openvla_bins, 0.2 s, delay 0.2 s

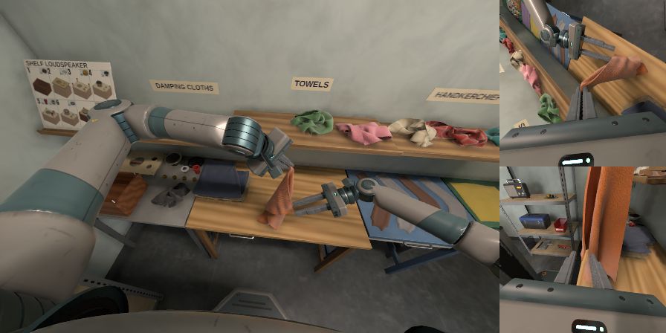R 192 170 674, -90 33 28, 2 -61 79, 34. L 130 -4 561, 57 23 79, -63 74 23, 3. Base. Camera 1613, 0 -67 -74

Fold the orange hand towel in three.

123 130 130 128 128 128 68 128 128 128 128 128 128 0 128 128 128
